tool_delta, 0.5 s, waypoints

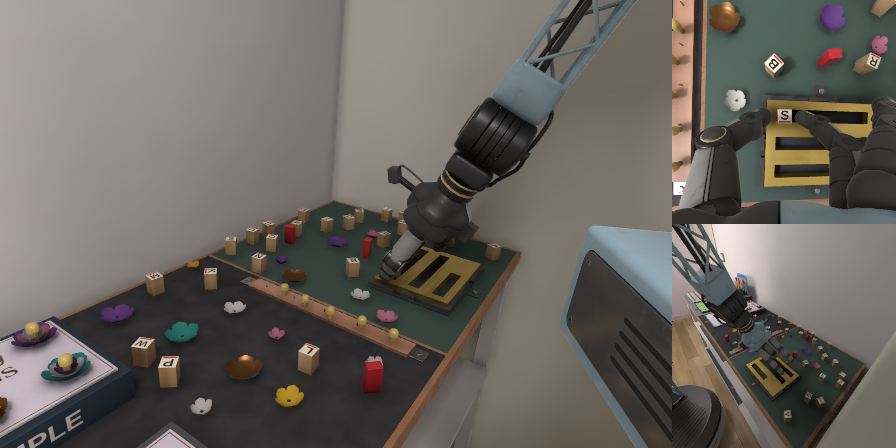R 131 348 696, -34 89 32, 56 -8 83, 31, tips 0 -29 176, 30 116 164, 0 26 178, -30 118 163. Base. Camera 394, 2 37 93, 100 -6 0

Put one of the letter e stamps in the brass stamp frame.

R525529474492493517499t500501500i500509493m500500500r500506495 B500500500
